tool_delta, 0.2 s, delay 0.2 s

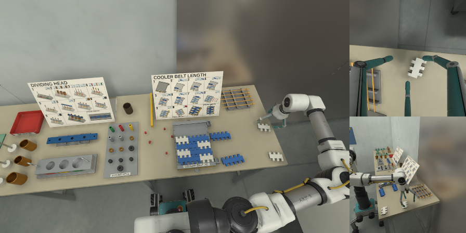R 576 938 506, 8 98 21, -34 22 -92, 97, tips 0 -55 200, 47 28 199, -48 27 199. Base. Head -6 60. Camera 994, -1 87 49, 100 1 0

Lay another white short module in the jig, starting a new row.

R500500504501500501501t500500500i500500500m500500500 B500500500
